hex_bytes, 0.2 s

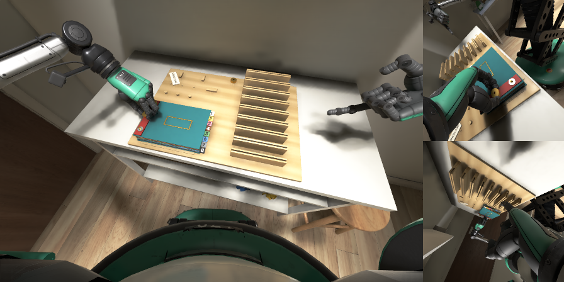R 314 208 262, -90 -27 34, -31 95 -6, 56, tips 17 21 106, 26 143 97, 6 40 64, -10 38 59, -21 38 54. L -214 381 320, 0 100 0, -94 0 35, 16, tips 15 -31 124, 24 -62 125, 6 -62 125, -10 -43 56, -22 -42 51. Base. Head 1 52. Camera 446, 0 87 49, 100 0 0

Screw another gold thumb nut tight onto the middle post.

8008008008008008006BF80080080080080080080080080080080080080080080080280E801809801BD0FBE7F082F812800800800800800800800800800800800800800800800800800
